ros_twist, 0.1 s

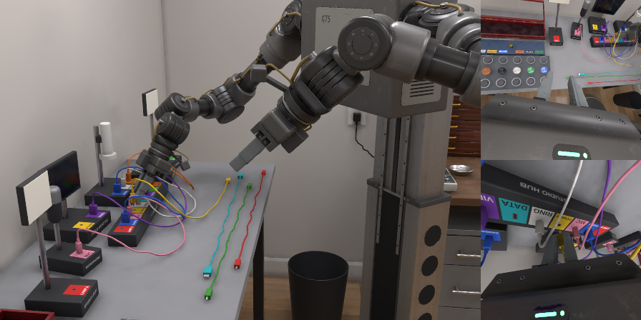R 561 -327 80, 57 6 -82, -11 99 0, 12. L 538 271 345, 46 -54 -70, -76 -65 0, 30. Base. Camera 934 1044 625, -43 -85 -31, -89 46 -2

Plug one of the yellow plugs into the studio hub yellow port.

right_twist: {linear: {x: 0.000, y: 0.000, z: 0.000}, angular: {x: 0.00, y: 0.00, z: 0.00}}
right_gripper: {position: 0.000}
left_twist: {linear: {x: 0.000, y: 0.000, z: 0.000}, angular: {x: 0.00, y: 0.00, z: 0.00}}
left_gripper: {position: 0.030}
cmd_vel: {linear: {x: 0.000, y: 0.000}, angular: {z: 0.00}}
